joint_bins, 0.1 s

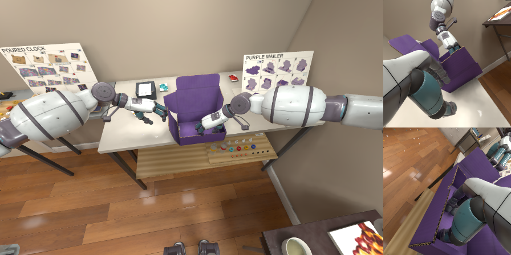R joints 85 54 -100 107 96 -35 -55, 586 -125 874, 20 4 -98, -6 100 3, 45, tips 19 25 153, 27 90 154, 6 91 155. L joints 69 56 -72 101 117 -45 -67, 621 138 953, 9 -31 -95, -5 95 -31, 50, tips 21 -23 153, 30 -93 154, 6 -94 155. Torso joints 541. Base. Head -4 53. Camera 136 -3 1511, 60 -4 -80, -7 -100 0

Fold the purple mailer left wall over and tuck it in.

128 128 128 128 128 128 129 98 128 128 128 128 128 128 128 128 128 131 124 124 129 126 132 133 109 128 128 128 128 128 128 128 128 128 128 128 128 128 128 128
